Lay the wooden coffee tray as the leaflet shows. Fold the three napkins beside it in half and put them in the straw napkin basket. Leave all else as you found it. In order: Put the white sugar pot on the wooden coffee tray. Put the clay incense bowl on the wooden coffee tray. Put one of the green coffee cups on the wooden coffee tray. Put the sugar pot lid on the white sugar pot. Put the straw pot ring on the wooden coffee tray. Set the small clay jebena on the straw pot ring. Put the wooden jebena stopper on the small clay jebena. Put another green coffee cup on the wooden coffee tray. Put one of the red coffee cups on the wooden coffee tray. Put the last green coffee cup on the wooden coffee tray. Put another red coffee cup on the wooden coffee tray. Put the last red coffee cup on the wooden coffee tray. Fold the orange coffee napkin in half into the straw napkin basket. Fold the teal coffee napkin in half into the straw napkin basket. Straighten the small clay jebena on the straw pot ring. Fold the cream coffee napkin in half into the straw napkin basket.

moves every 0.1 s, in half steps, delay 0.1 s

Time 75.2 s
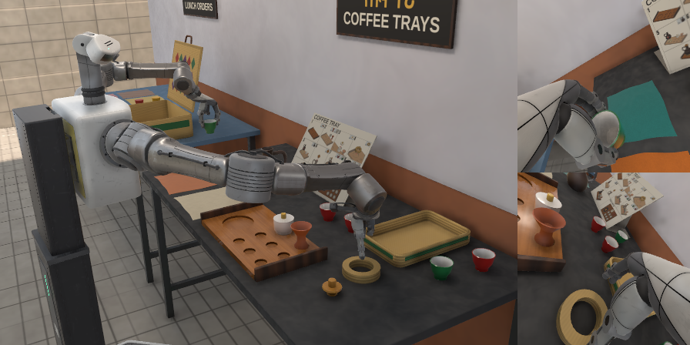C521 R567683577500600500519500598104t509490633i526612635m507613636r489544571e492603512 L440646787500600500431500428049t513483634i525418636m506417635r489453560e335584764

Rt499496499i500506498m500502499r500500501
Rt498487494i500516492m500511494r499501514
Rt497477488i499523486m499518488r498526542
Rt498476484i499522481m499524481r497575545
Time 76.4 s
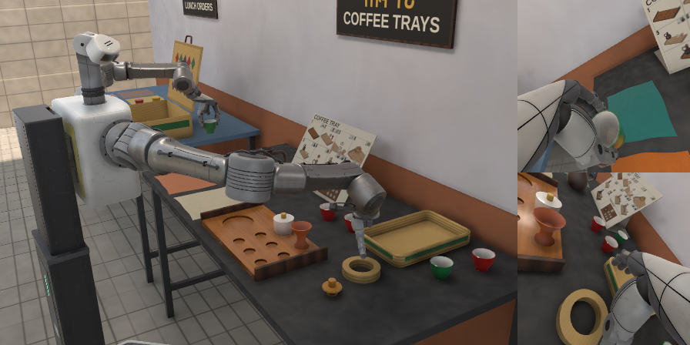C521 R567683577500600500519500598104t506461615i525639615m506639615r489638613e492603512 L440646787500600500431501428049t513483634i525418636m506417635r489453560e335584764

R497522499t501512509i500490509m500489509r500490508
R497528499t501507506i500495504m500495504r500495504
R496532501500500500500t501505503i500496503m500496503r500497503
R496532501t500502501i500498501
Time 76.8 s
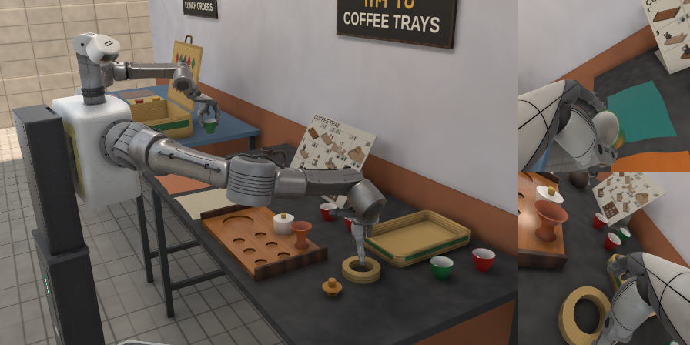C521 R567688577500600500519500598104t507473625i525627626m506627627r489627623e493606513 L440646787500600500431501428049t513483634i525418636m506417635r489453560e335584764

R498532501
R498532501t500501499
R496532501
R498526501t499502501i500497501m500499500 Lt500491499i500505499m501505498
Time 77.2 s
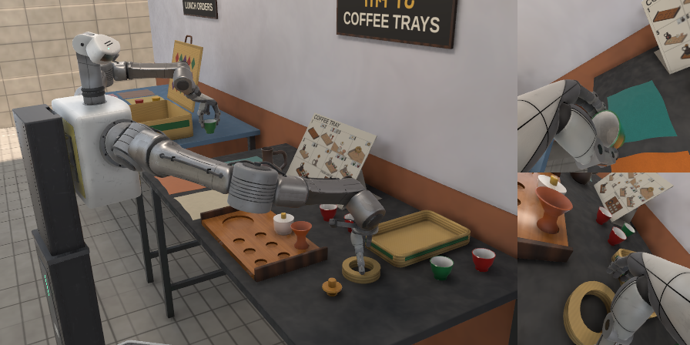C521 R567695577500600500519500598104t507476626i525625627m506625628r489626624e494610515 L440646787500600500431501428049t513483634i525418636m506417635r489453560e335584764

R498522501t500501500i500500499m500500499e508516512 Lt500491499
R498516501i500501500m500500499e508508512 Lt500491499m501505499
R498510501500500500500m500501500 Lt500491499
R497504499 Lt500491499
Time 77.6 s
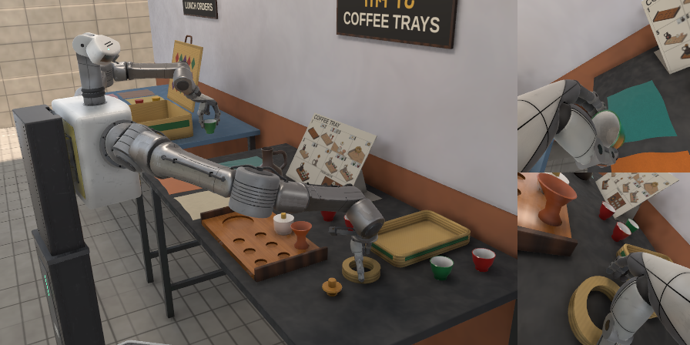C521 R567701577500600500519500598104t507478627i525624627m506625627r489626624e494613516 L440646787500600500431500428049t513483634i526419635m507417635r489453560e335584764

Lt500491499
Rt500499500 Lt500491499
Lt500491499
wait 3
R498496501
hold
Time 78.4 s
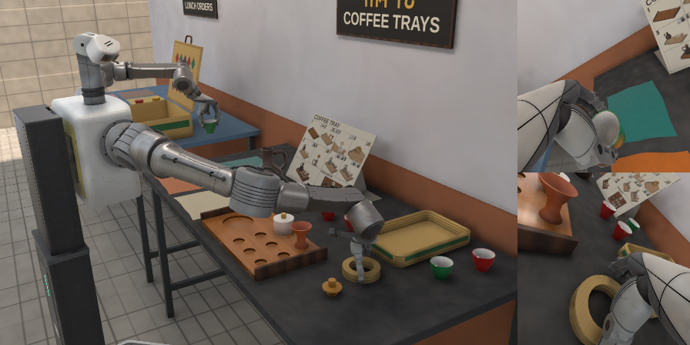C521 R567702577500600500519500598104t507477627i525625628m506626628r489626624e494613516 L440646787500600500431500428049t513483634i526418635m507417635r489453560e335584764

hold
hold
Rt500503501i500494503m500496502r500496503
Rt501505502i500493504m500495503r500494504
Rm500495503
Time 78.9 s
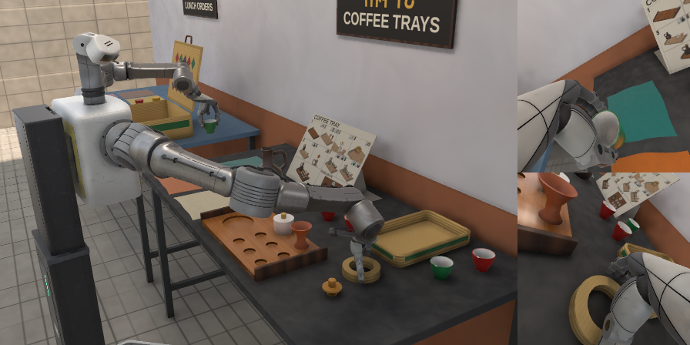C521 R567701577500600500519500598104t507479627i525622629m506624629r489624626e494613516 L440646787500600500431501428049t513483634i526418635m507417635r489453560e335584764

Ri500495503m500495503r500494503
Rt500503502i500495503m500495503r500494503
Ri500495503m500495503r500495503
Rt500504503i500494503m500495503r500495502
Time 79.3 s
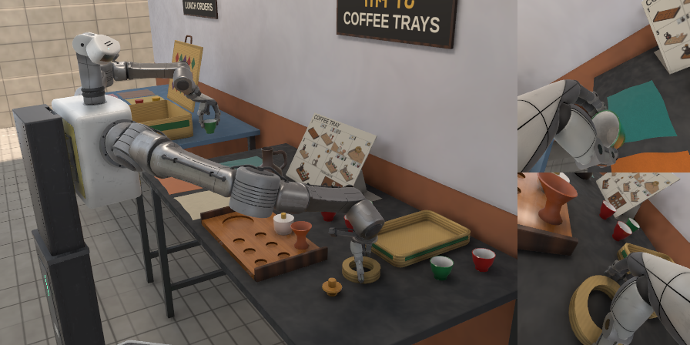C521 R567701577500600500519500598104t508483629i525616633m506617633r489616630e494613516 L440646787500600500431501428049t513483634i526418635m507417635r489453560e335584764

Rt501505503i500494502m500495502r500495501
Rt501506503i500495501m500495501r500495500
Rt501507502i500495500m500495500r500495500
Rt500502501i500501500m500495500r500495500
